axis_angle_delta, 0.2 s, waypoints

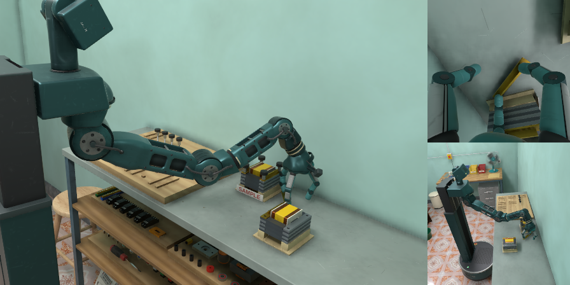R 670 -216 32, 0 0 -100, -76 65 -1, 79, tips 0 -45 152, 43 25 152, -42 24 152. Base. Camera -315 -943 665, 61 71 -36, 77 -64 5

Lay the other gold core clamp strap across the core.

position: 0.1 -0.7 1.4; rotation: 0.04 -0.11 -0.99 0.5; gripper: 6.4; thumb: 0.0 0.0 0.0; index: -0.4 -0.3 0.0; middle: 0.4 -0.2 0.0
base: 0.0 0.0 0.0
